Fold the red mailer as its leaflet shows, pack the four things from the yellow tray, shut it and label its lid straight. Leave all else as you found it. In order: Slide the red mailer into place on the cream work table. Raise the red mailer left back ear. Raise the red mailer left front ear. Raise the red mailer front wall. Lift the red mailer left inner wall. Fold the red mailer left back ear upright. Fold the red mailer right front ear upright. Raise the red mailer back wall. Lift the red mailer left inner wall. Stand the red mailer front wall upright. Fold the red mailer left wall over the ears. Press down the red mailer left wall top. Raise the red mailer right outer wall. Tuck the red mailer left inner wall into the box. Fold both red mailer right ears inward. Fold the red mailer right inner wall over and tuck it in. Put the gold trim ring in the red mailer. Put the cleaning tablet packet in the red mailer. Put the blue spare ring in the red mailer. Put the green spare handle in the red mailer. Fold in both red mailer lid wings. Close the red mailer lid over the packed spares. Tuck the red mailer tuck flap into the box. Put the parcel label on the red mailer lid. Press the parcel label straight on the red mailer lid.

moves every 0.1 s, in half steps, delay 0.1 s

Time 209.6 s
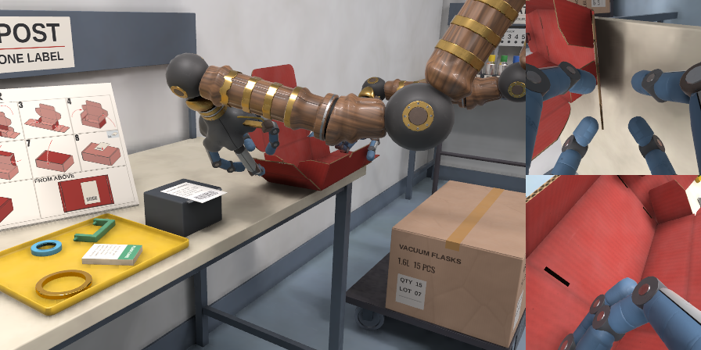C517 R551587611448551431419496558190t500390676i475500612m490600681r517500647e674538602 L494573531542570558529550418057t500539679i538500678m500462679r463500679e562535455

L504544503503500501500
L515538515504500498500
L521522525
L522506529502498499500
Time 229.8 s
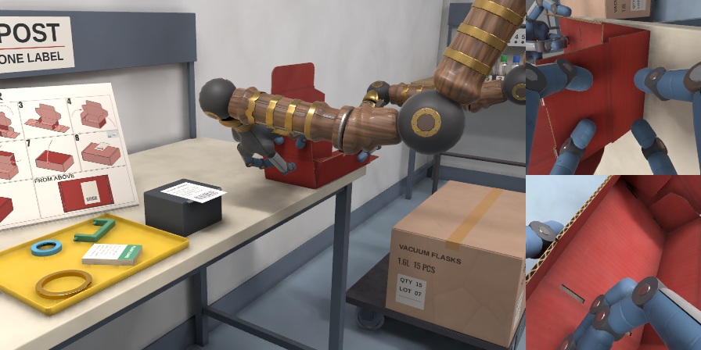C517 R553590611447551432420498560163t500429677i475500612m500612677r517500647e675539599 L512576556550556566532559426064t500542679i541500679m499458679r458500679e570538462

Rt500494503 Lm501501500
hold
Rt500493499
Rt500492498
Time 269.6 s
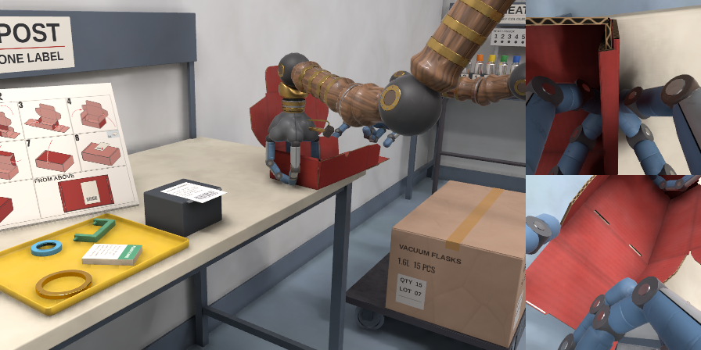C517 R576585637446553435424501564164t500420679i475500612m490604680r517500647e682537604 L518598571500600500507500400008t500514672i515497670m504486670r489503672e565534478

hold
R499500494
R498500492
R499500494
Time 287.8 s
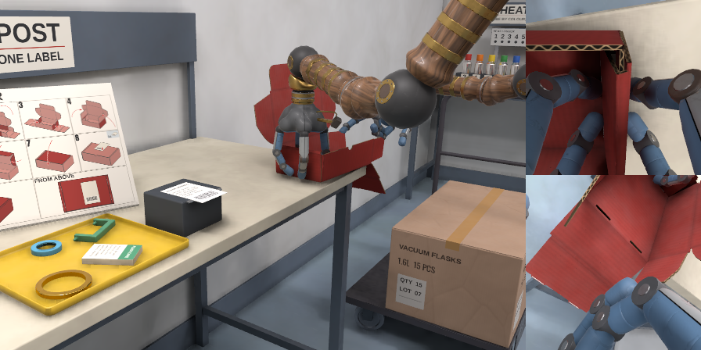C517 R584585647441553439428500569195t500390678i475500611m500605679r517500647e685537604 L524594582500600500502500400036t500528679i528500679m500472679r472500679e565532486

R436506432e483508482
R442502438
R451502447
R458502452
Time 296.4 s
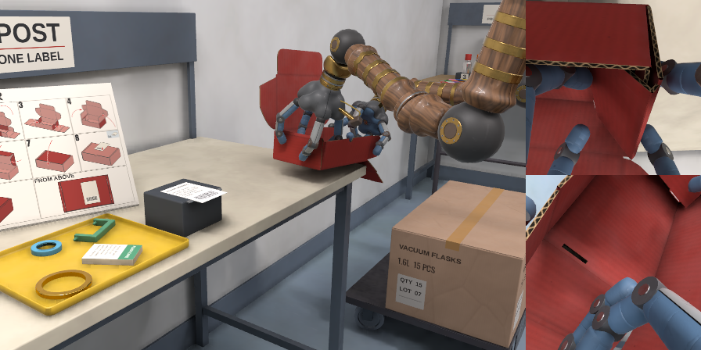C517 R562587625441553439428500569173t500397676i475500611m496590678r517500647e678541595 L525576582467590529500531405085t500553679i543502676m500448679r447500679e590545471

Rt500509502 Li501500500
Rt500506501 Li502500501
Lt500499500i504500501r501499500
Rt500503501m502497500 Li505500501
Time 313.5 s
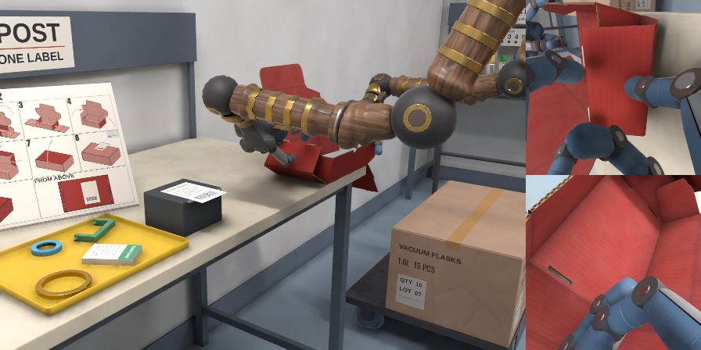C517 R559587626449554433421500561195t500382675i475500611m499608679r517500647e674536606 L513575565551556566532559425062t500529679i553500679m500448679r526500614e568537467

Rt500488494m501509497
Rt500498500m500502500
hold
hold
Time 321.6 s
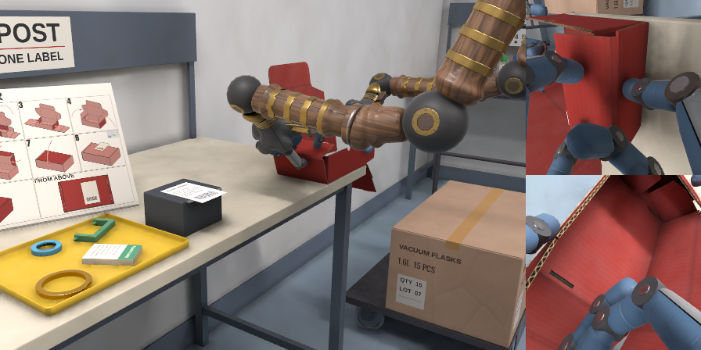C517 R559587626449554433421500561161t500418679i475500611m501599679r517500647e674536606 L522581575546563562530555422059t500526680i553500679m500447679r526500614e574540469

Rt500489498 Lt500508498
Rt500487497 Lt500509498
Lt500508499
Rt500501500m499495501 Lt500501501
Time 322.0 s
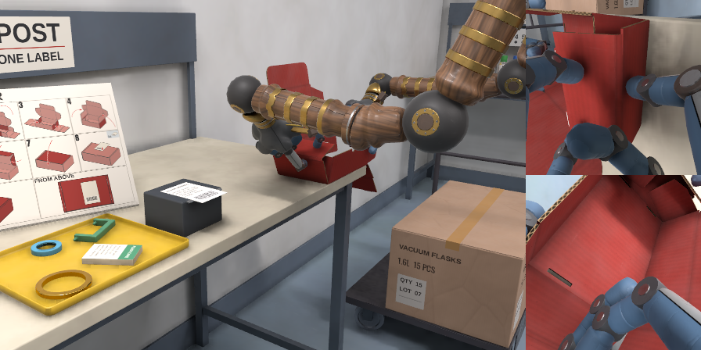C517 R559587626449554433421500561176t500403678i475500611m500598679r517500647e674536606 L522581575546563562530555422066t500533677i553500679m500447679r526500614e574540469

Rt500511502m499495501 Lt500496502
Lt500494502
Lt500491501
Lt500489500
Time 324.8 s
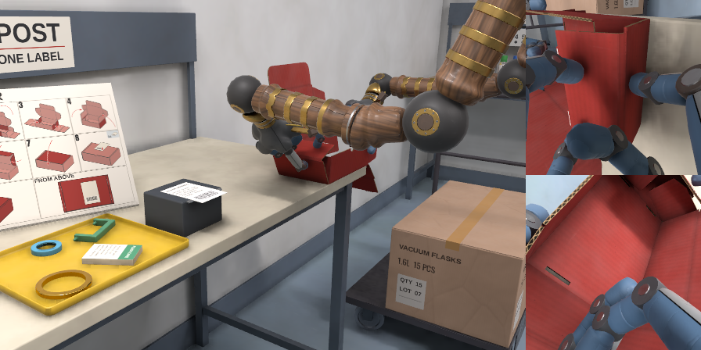C517 R559587626449554433421500561165t500409679i475500611m500594679r517500647e674536606 L522581575546563562530555422067t500534679i553500679m500447679r526500614e574540469

Rt500503501m499484502 Lt500487497
Rt500502501m499484502 Lt500493497
Rt500501502m499484501 Lt500502498
Rt500501502 Lt500511500
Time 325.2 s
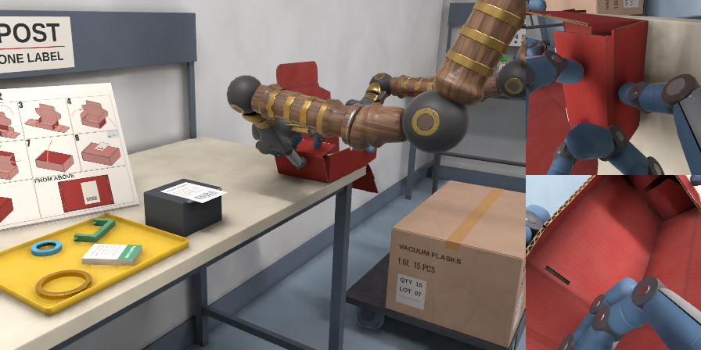C517 R559587627448554433421499561158t500410679i475500611m500587679r517500647e674536606 L522581575546563562530555422053t500520678i553500679m500447679r526500614e574540469

Lt500511500
Lt500514501
Lt500505502
Lt500498502
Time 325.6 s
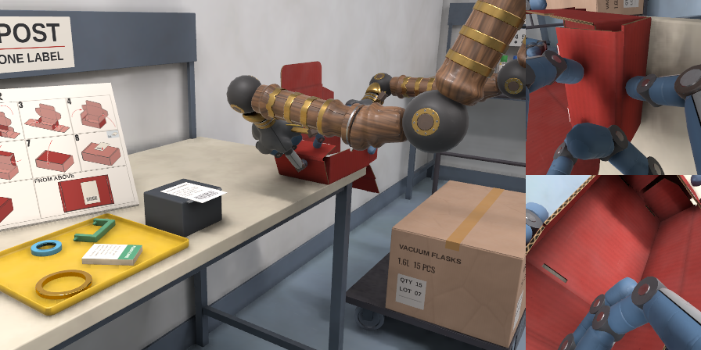C517 R559587626448554433421500561155t500408680i475500611m500582680r517500647e674536606 L522581575546563562530555422066t500533677i553500679m500447679r526500614e574540469

Lt500494501
Lt500491500
Lt500489499
Lt500490498
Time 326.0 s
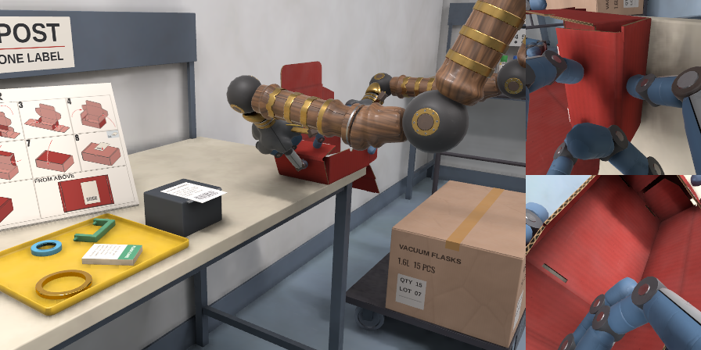C517 R559587626448554433421500561155t500408680i475500611m500582680r517500647e674536606 L522581575546563562530555422063t500531679i553500679m500447679r526500614e574540469

Lt500494498
Lt500502498
L502498499t500510499
L509494504494500506500t500510499
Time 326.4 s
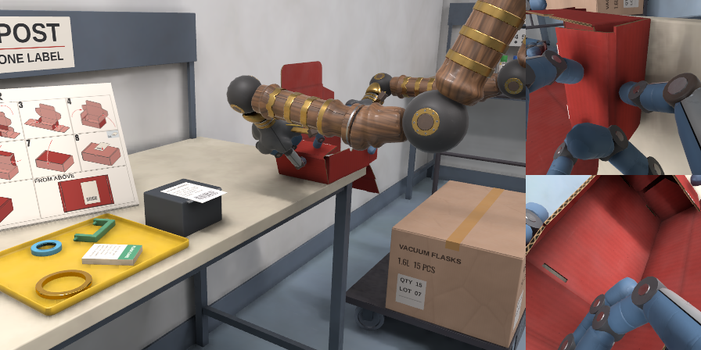C517 R559587626448554433421500561155t500408680i475500611m500582680r517500647e674536606 L522581575546563562530555422055t500523678i553500679m500447679r526500614e574540469

L517490511485500510500t500514502
L521492518479502516500t500507503
L521494523476502518500t500501504
L518498520474500519500t500492503
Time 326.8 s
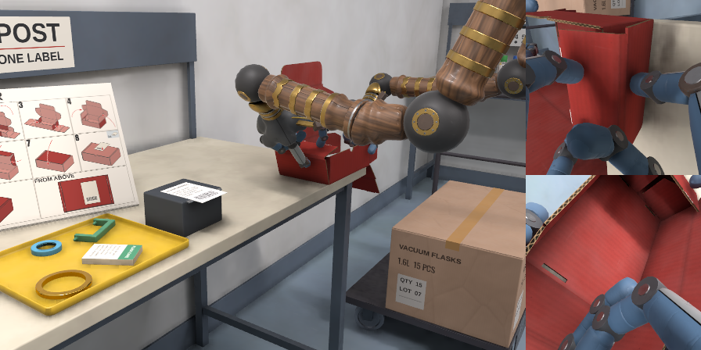C517 R559587626449554433421500561155t500408680i475500611m500582680r517500647e674536606 L524581577542572556526549417070t500537679i553500679m500447679r526500614e574540470

L513500516474498519500t500491502
L511500512473500522500t500486498
L509502509471500522500t500486494
L507502508471500522500t500491494
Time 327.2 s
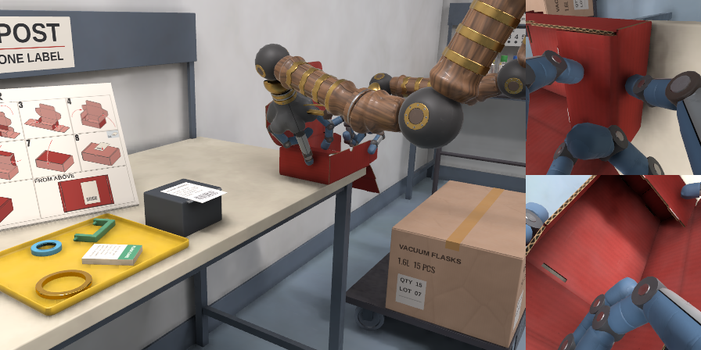C517 R559587626448554433421500561154t500408680i475500611m500582680r517500647e674536606 L527581580530587539519535408061t500529682i553500679m500447679r526500614e573539474

L507502508471500522500t500502497
L507502505475500521500t500509498m499501499
L505504504477500517500t500509498
L503504501485500510500t500511499
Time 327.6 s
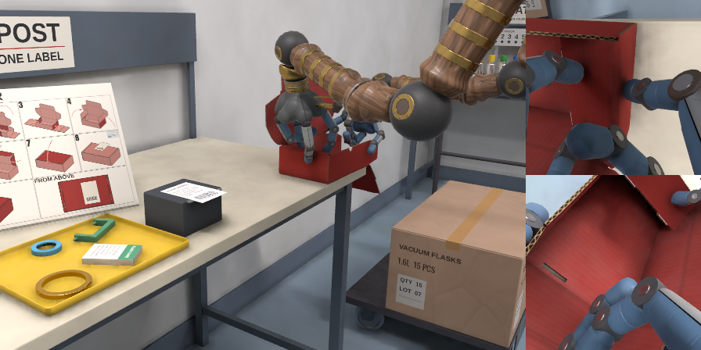C517 R560587627448554433421500561154t500408680i475500611m500581680r517500647e675536605 L527582581515597520515518403060t500528678i553500679m500448679r526500614e570536479

Lt500503501m500500501
Lt500498502m500499501
Lt500494502m501498502
Lt500493501
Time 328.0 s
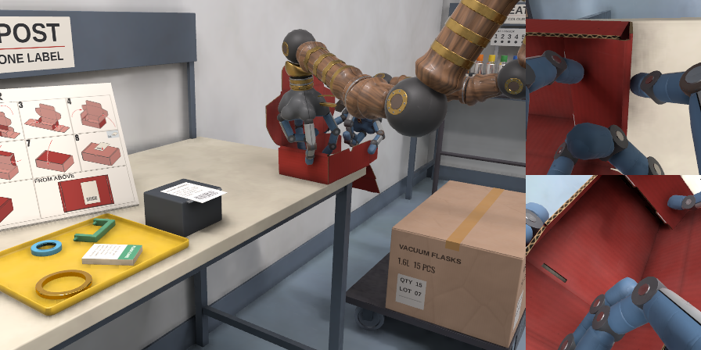C517 R560587627448554433421500561154t500408680i475500611m500581679r517500647e674536606 L528583581510599513514512402067t500535678i553500679m500448679r526500614e568535481

Lt500490500
Lt500489500m500501499
L501498497t500491499
Lt500497498
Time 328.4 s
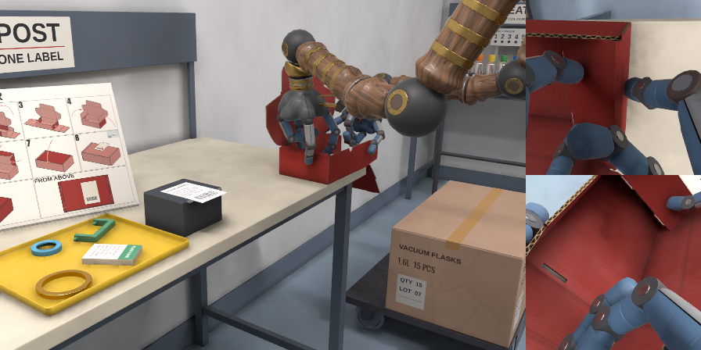C517 R560587627448554433421500561154t500408680i475500611m500581679r517500647e674536606 L528583581510599513514512402060t500526680i553500679m501446680r526500614e568535481

L502502499496500502500t500502497m499502499
L503508501490500507500t500509498m498502499
L504512500486500512500t500509498
L504516500486500512500t500508499
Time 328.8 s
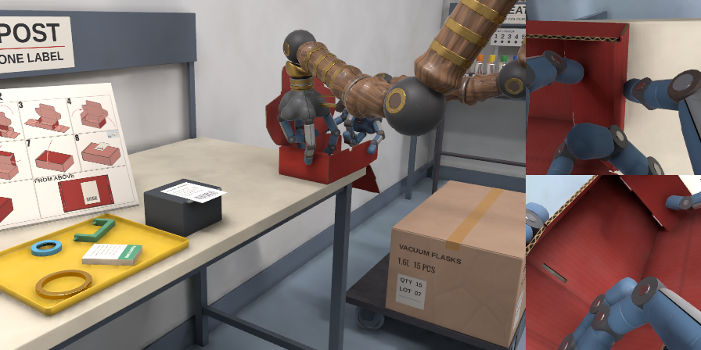C517 R560587627448554433421500561154t500408680i475500611m500581679r517500647e675536605 L527584581508599510514509401060t500528678i553500679m500448679r526500614e568535482

L504514498487498509500t500500501
L501510497492500507500t500496502m500499501
L501504497496500502500m501499501
Lm502498502
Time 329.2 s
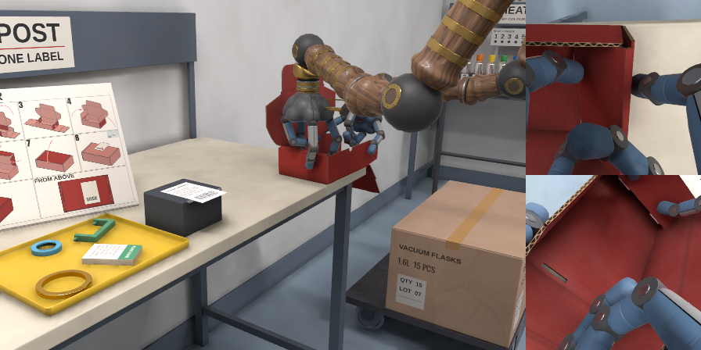C517 R560587627448553433421500561154t500408680i475500611m500581679r517500647e675536605 L528587581501600501514501401064t500533678i553500679m499448678r526500614e567534485

hold
R501498497500500500500 Lm501500501
L500500496m500502499
L499502494499500503500m499503498
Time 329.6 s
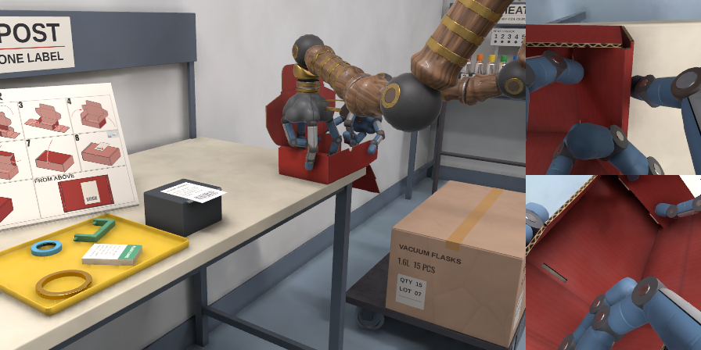C517 R560587627448553433421500561154t500408680i475500611m500581679r517500647e675536605 L528587581501600501514501401065t500530679i553500679m501446680r526500614e567534485

L497504495i499500500m497503497
L500504496m496503498
Lm496502498
Lm496501499
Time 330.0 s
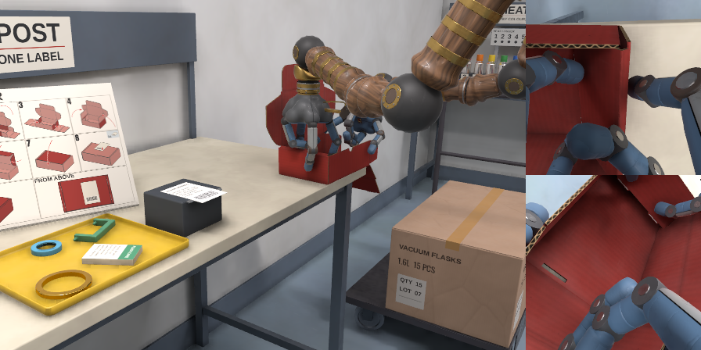C517 R559587627448553433421500561154t500408680i475500611m500581680r517500647e675536605 L527588581500600500514500401062t500530679i552500679m500448678r526500614e568534485

Lm497500501
Lm499499502
Lm501501502
Lm504501502
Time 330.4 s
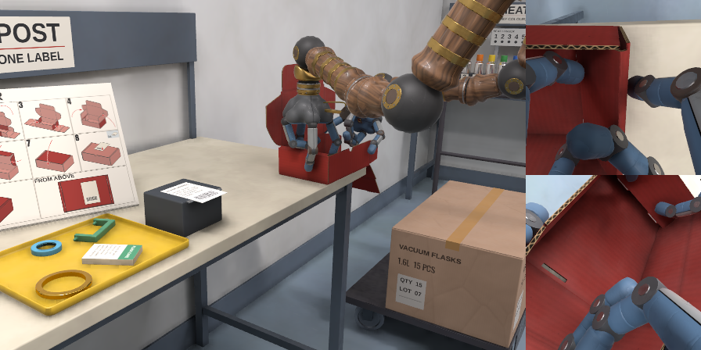C517 R559587627448553433421500561154t500408680i475500611m500581680r517500647e675536605 L528588581500600500514500401063t500530679i552500679m498448679r526500614e568534485

Lm505501502
Lm505501501
Lt500497500m503503499
Lt500492500m499507502
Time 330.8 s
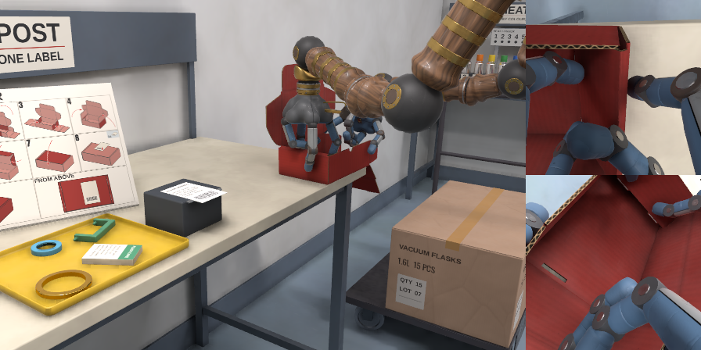C517 R559587627448553433421500561154t500408680i475500611m500581680r517500647e675536605 L527588581500600500514500401062t500530679i552500679m503449681r526500614e568534485

Li493500502m497507502
Lm495507502
Lt500495498m493507501
Lt500494498m492507501
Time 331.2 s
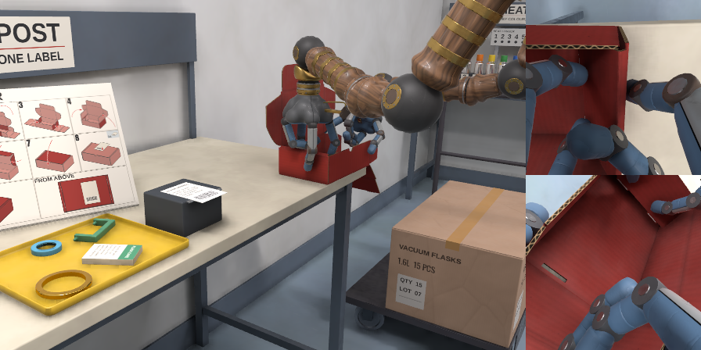C517 R559587627448553433421500561154t500408680i475500611m500581680r517500647e675536605 L527588580500600500514500401050t500524680i547500681m501454683r526500614e568534485

Lt500493497m493507501
Lt500493497m496507501
Lt500494497m501507501
Lt500496497m506507501
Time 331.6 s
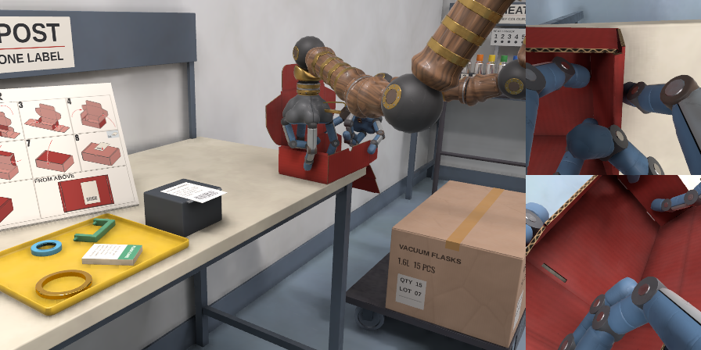C517 R559587627448553433421499561154t500408680i475500611m499581680r517500647e675536605 L527588580500600500514500401042t500521679i545500681m495458685r526500614e568534485

hold
hold
hold
Lt500503502i491500500m499501499
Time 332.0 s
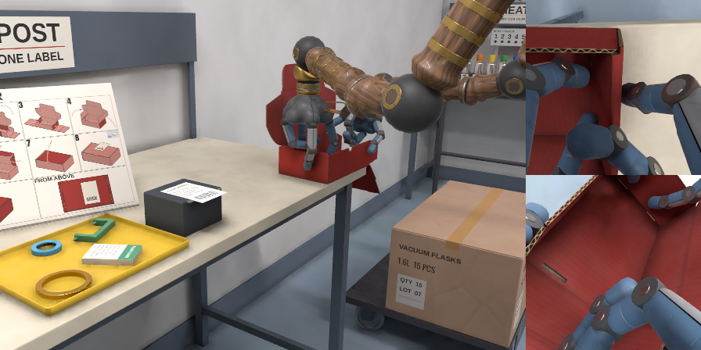C517 R560587627448553433421499561154t500408680i475500611m499581680r517500647e675536605 L527588580500600500514500401038t500520678i545500681m501463687r526500614e568534485

Lt500505503i493500501m499516494r500500499
Lt500506504i493500501m499516495
Lt500503502i493500501
Lt500499500i493500501
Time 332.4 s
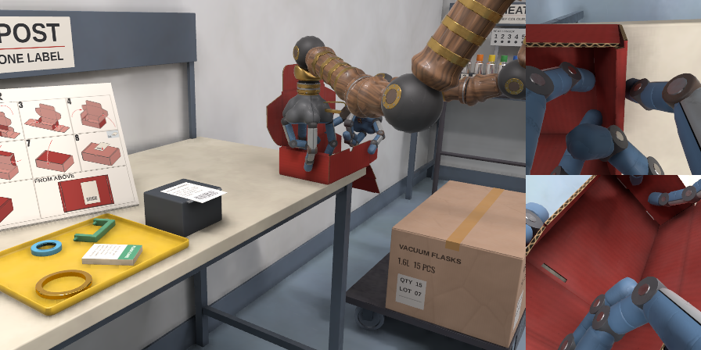C517 R560587626448553433421500561153t500408680i475500611m500581680r517500647e675536605 L528588581500600500514500401034t500526681i538500682m501473683r526500613e568534485

Lt500497498i493500501r500500501
Lt500496497i493500500
Li492500499
Lt500499499i491500498
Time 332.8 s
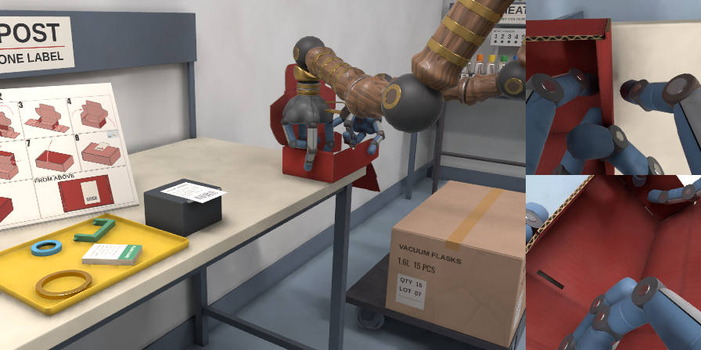C517 R559587626448553433421500561153t500408680i475500611m499581680r517500647e674536605 L528588581500600500514500401027t500523679i530500683m502476683r526500613e568534485

Li490500498
Li491501498
Li490501497
Li488501496m499512495
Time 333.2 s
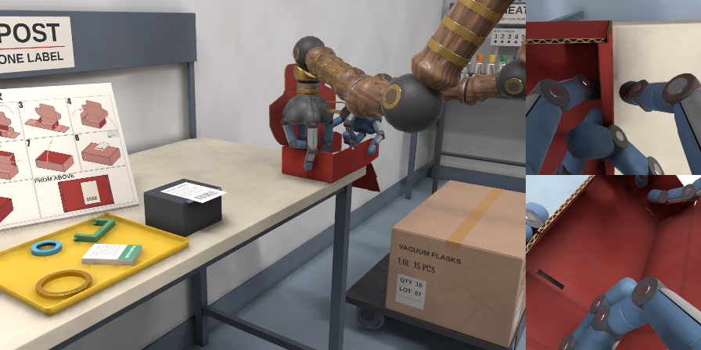C517 R559587626448553433421500561154t500408680i475500611m499581680r517500647e674536605 L528588581500600500514500401026t500522679i524499683m501476683r526500613e568534485

Li487502495m499514494r500501500
Li489502495r500501499
Li491503496m498508496
Li493503497m497506497r499499500
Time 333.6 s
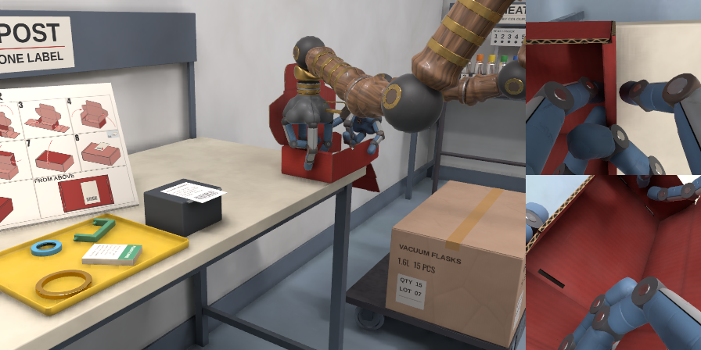C517 R559587626448553433421500561154t500408680i475500611m500581680r517500647e674536605 L528588581500600501514501401021t500522679i519500681m501482681r526501612e568534485

Li494503497m497504498r499498501
Li495503498m497503499r499497503
hold
hold
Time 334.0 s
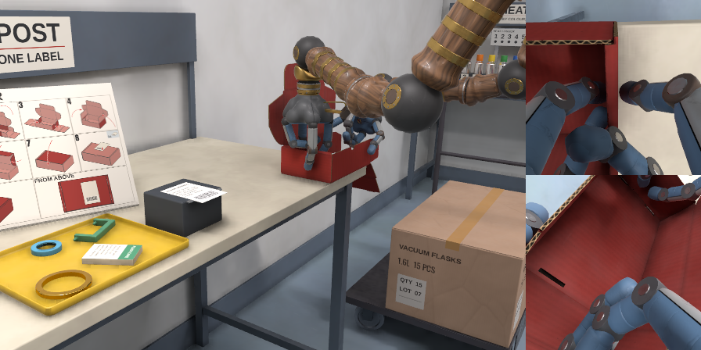C517 R559587626448553433421500561154t500408680i475500611m500581680r517500647e674536605 L528588581500600501514501401021t500522679i519501681m499481681r526499612e568534485

hold
L498502496
L498508496
L497512495
L499514494r500502501
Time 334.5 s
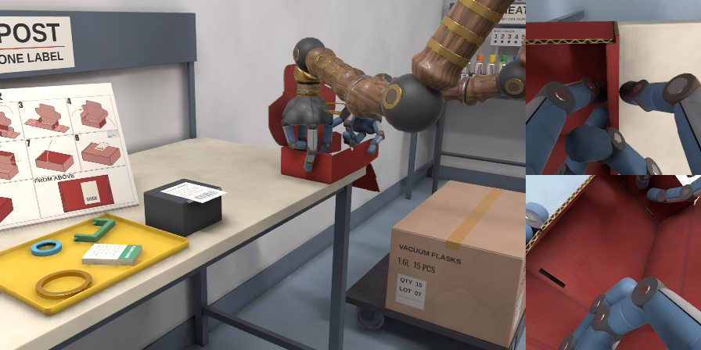C517 R559587626448553433421500561154t500408680i475500611m500581680r517500647e674536605 L528589581500600501514501401021t500522679i519501681m499482681r526498612e568534485

L499518494r500504503
L499520494r500505505
L501522493m497502499r498505509
L502522492r496505512
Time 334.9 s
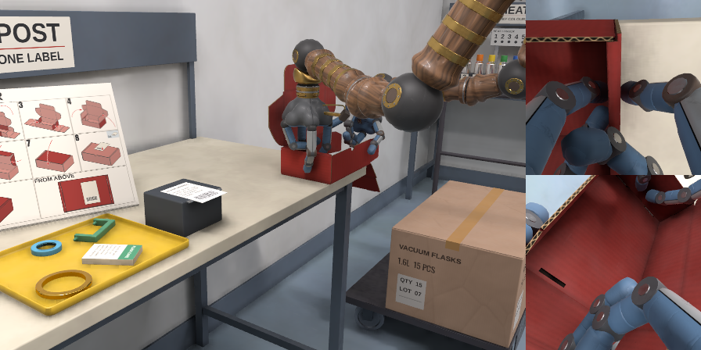C517 R559587626448553433421500561154t500408680i475500611m500581680r517500647e674536605 L527590582500600501514501401019t500522679i519502681m500483680r528500607e568534485

L503522489r496504513
L503522489r496502513
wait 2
Lt500491500i486497493m500512495r495498512
Lr496497513
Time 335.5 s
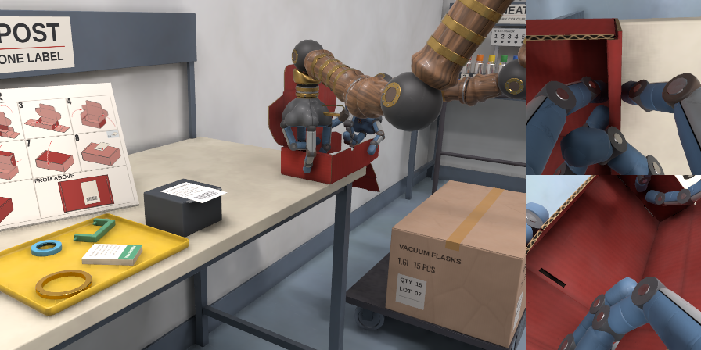C517 R559587626448553433421500561154t500408680i475500611m500581680r517500647e674536605 L527590582500600500514500401018t500522679i518502681m500484680r528501607e567534486

Lt500490500r496496513
Lt500490499r496497513
Lt500489498
Lt500484494r496500513
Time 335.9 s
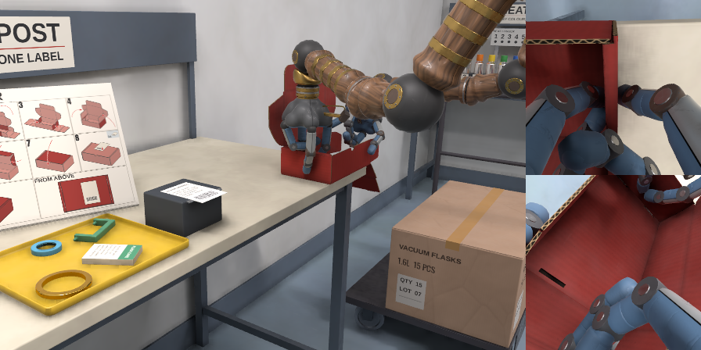C517 R559587626448553433421499561154t500408680i475500611m500581680r517500647e674536605 L527590581500600501514501401012t500515681i516497680m502484681r528499606e568534485

hold
hold
Lt500495497r496503513
Lt500497498r496505513
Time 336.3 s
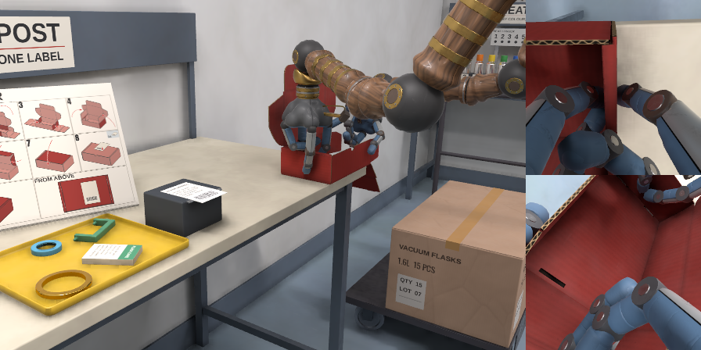C517 R559587626448553433421499561154t500408680i475500611m500581680r517500647e674536606 L527590581500600501514501401011t500514682i516496680m502483681r528498606e568534485

Lt500498498
Lt500495497r496505513
Lt500492496i487503494m498513493
Lt500488494i487503493m496514492
